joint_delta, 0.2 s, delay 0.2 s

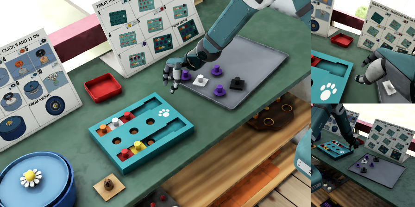R joints -16 44 105 -11 34, 645 204 894, 6 37 -93, 98 -18 0, 19, tips 15 23 125, 16 71 126, 6 44 74. Torso joints 663. Camera -222 764 1785, 63 -36 -68, -57 -82 -9

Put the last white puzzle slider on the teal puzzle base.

R591475574432542501t500500500i499500500m500500500
